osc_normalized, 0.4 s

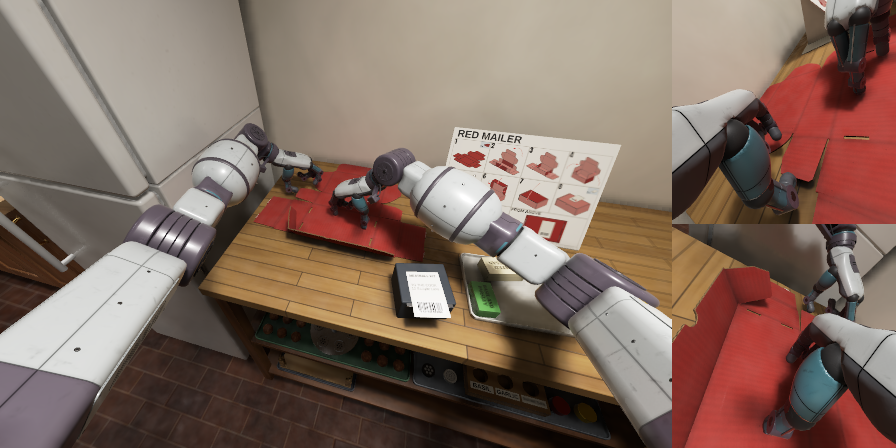R 806 -57 22, 2 0 -100, 59 81 1, 61, tips 20 -1 153, 20 108 154, 9 54 92. L 970 87 25, 7 -17 -98, -33 92 -19, 35, tips 22 -19 140, 23 -96 141, 8 -54 93. Base. Head -2 44. Camera 191 -1 593, 71 -2 -70, -3 -100 0

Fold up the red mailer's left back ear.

[0.000, 0.000, 0.000, 0.000, 0.000, 0.000, 0.22, 0.000, 0.000, 0.000, 0.000, 0.000, 0.000, 0.000, 0.000, 0.000, -0.009, -0.023, 0.065, -0.027, -0.010, 0.005, 0.66, -0.004, -0.010, 0.002, 0.000, 0.000, 0.000, 0.000, 0.000, 0.000, 0.000, 0.000, 0.000, 0.000, 0.000]
